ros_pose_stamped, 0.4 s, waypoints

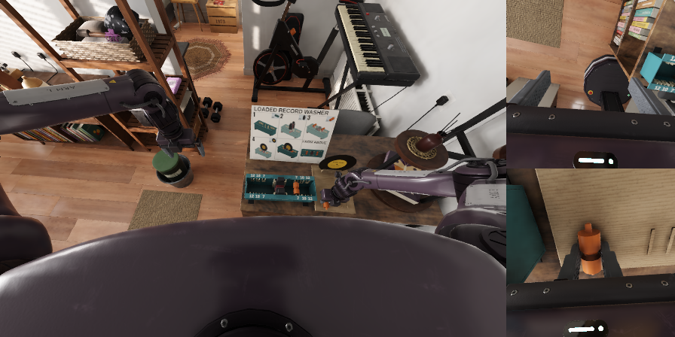R 336 -381 776, 0 0 -100, -13 -99 0, 27. L 476 235 1052, 0 0 -100, 0 -100 0, 110. Base. Camera 119 -4 1607, 45 -2 -89, -5 -100 0
right_pose: {position: {x: 0.3365, y: -0.3810, z: 0.7759}, orientation: {x: -0.998, y: 0.064, z: -0.002, w: 0.001}}
right_gripper: {position: 0.0268}
left_pose: {position: {x: 0.4763, y: 0.2347, z: 1.0521}, orientation: {x: 1.000, y: 0.000, z: -0.001, w: 0.000}}
left_gripper: {position: 0.1100}
base: {forward: 0.0000, left: 0.0000, turn_left: 0.000}

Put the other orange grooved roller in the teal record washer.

right_pose: {position: {x: 0.3417, y: -0.3574, z: 0.8726}, orientation: {x: -0.998, y: 0.064, z: -0.003, w: 0.001}}
right_gripper: {position: 0.0000}
left_pose: {position: {x: 0.4759, y: 0.2343, z: 1.0524}, orientation: {x: 1.000, y: 0.000, z: -0.001, w: 0.001}}
base: {forward: 0.0001, left: -0.0001, turn_left: 0.000}
